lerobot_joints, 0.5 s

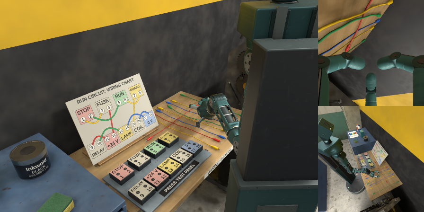R joints -16 -3 114 -2 -77 -14, 535 144 89, 88 38 -28, 18 27 95, 24, tips 0 -20 136, 18 10 136, -18 10 136. Torso joints 684. Base. Camera -655 310 757, 87 3 -48, 1 -100 -4
{"j1.pos": -15.7, "j2.pos": -2.8, "j3.pos": 114.5, "j4.pos": -2.2, "j5.pos": -76.8, "j6.pos": -13.8, "grip.pos": 16, "thumb_x.pos": 0.0, "thumb_y.pos": -20.0, "thumb_z.pos": 136.3, "index_x.pos": 17.6, "index_y.pos": 10.2, "index_z.pos": 136.1, "middle_x.pos": -17.6, "middle_y.pos": 10.1, "middle_z.pos": 136.1, "t1.pos": 683.5, "forward.pos": 0.0, "left.pos": 0.0, "turn_left.pos": 0.0}

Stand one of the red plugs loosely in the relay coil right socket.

{"j1.pos": -21.2, "j2.pos": 6.6, "j3.pos": 104.3, "j4.pos": -0.3, "j5.pos": -77.8, "j6.pos": 34.0, "grip.pos": 16, "thumb_x.pos": 0.0, "thumb_y.pos": -20.1, "thumb_z.pos": 135.5, "index_x.pos": 18.1, "index_y.pos": 9.9, "index_z.pos": 136.2, "middle_x.pos": -18.0, "middle_y.pos": 9.8, "middle_z.pos": 136.2, "t1.pos": 683.5, "forward.pos": 0.3, "left.pos": 0.0, "turn_left.pos": 0.0}
